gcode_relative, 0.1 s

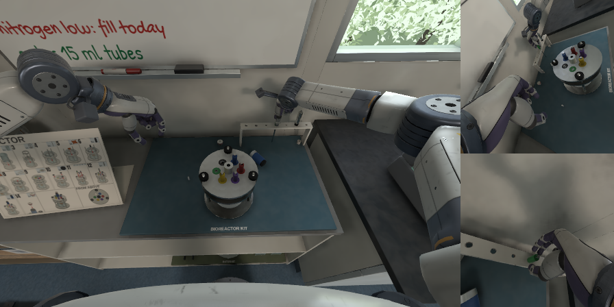R 729 -206 943, 1 -1 -100, 97 -24 1, 28, tips 15 25 125, 24 69 125, 6 69 126, -10 40 66, -22 39 60. L 473 216 1095, 0 0 -100, -65 76 0, 22, tips 15 -21 125, 15 -73 126, 6 -43 74, -10 -40 66, -21 -39 60. Base. Head 0 50. Camera 127 0 1434, 64 0 -77, 0 -100 0

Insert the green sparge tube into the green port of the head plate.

T1 G91 G1 X0.0 Y0.0 Z0.0 A0.0 B0.0 C0.0 S21.1
T1 M100 (thumb) -0.1 6.5 0.0
T1 M100 (index) 0.0 -6.0 0.0
T1 M100 (middle) 0.0 -6.1 0.0
T2 G91 G1 X0.0 Y0.0 Z0.0 A0.0 B0.0 C0.0 S21.7
